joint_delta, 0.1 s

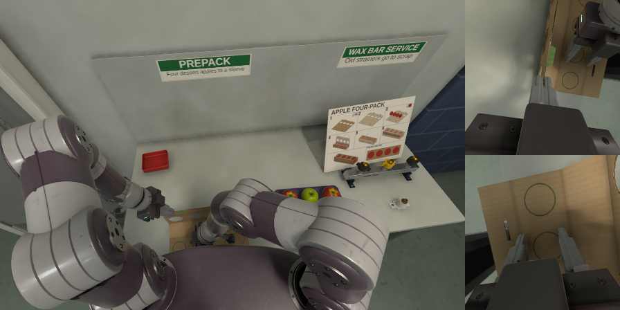R joints -55 20 88 58 105 17 -147, 215 138 19, -6 40 -91, 99 14 -1, 48. L joints 30 6 60 104 52 29 -161, 298 225 138, 6 -41 -91, -99 -15 0, 1. Torso joints 809. Base. Head 0 53. Camera 15 2 856, 60 0 -80, 0 -100 0

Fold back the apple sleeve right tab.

R501505499497499502500499 L515444482563471510515501 B500500500 E500499
